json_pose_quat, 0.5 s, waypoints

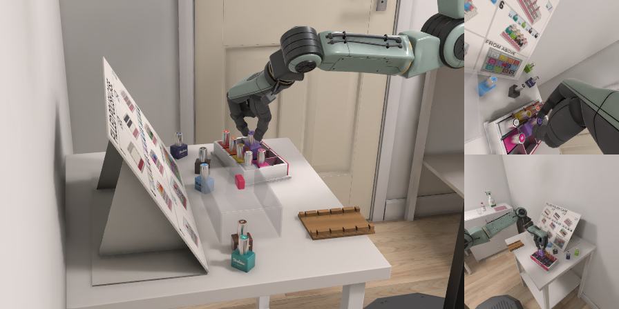R 521 -80 99, -17 -22 -96, 62 -78 7, 4, tips 20 39 148, 22 70 150, 8 54 76, -13 51 67. Base. Camera 865 1152 632, -22 -88 -42, -97 23 2
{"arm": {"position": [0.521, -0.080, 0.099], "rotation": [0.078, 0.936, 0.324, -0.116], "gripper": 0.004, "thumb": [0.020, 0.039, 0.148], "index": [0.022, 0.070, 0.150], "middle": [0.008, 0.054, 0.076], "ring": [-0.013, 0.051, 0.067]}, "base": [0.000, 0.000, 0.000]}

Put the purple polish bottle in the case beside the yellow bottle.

{"arm": {"position": [0.514, -0.087, 0.089], "rotation": [0.029, 0.945, 0.325, -0.027], "gripper": 0.000, "thumb": [0.021, 0.048, 0.146], "index": [0.023, 0.062, 0.148], "ring": [-0.013, 0.050, 0.068]}}
